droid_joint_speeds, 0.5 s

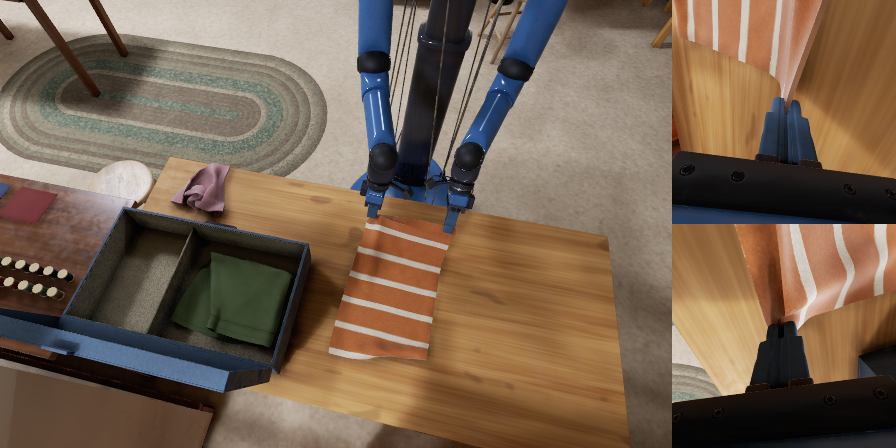R joints -17 9 81 -5 -81 108, 512 -102 117, 18 -3 -98, 98 0 18, 3. L joints -16 -6 91 -12 -52 111, 508 129 115, 57 0 -82, -82 0 -57, 3. Torso joints 841. Base. Camera 1132 -40 1170, -46 -13 -88, -25 97 -1

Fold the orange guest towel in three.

[-0.06, -0.20, 0.17, 0.03, -0.09, 0.06, 1.00, -0.06, -0.17, 0.14, 0.05, -0.15, 0.02, 1.00, 0.000, 0.000, 0.000, 0.000]
